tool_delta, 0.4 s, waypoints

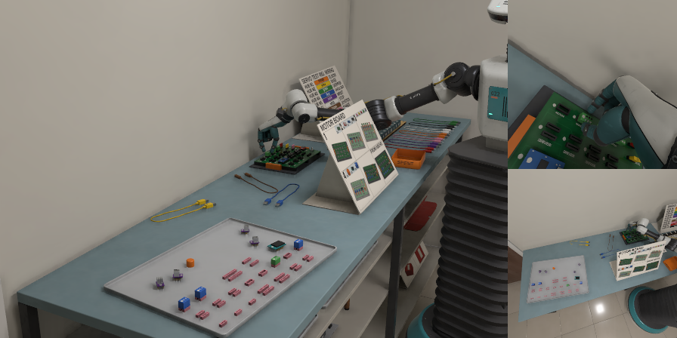R 52 669 2257, -3 100 -1, -88 -2 47, 9, tips 15 30 124, 15 63 126, 7 45 63, -10 42 57, -22 41 53. Base. Camera 722, 0 31 95, 100 0 0

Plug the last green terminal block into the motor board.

R490493350503503500499t500500500i499501500m499499510r500497508l500498506 B500500500
